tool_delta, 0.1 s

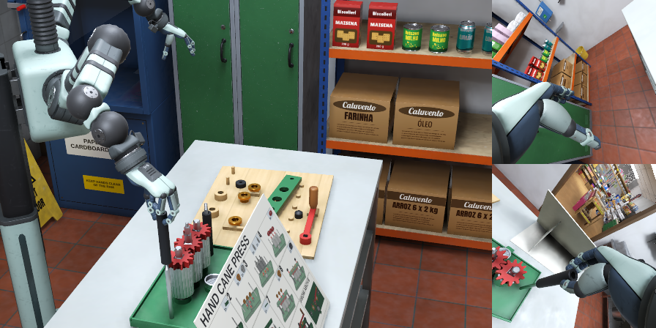R -186 740 1183, -1 100 -4, 89 -1 -45, 15, tips 12 24 104, 20 52 105, 5 51 105, -8 36 47. L -245 766 2238, 0 100 0, -93 0 -36, 81, tips 13 10 103, 18 -89 104, 3 -89 105, -11 -90 102. Base. Camera 1013, -1 47 88, 100 3 0

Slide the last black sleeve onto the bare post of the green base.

R501500519500500500486t500511497i500495499m500493497r500500500 L500500500500500500500 B500500500
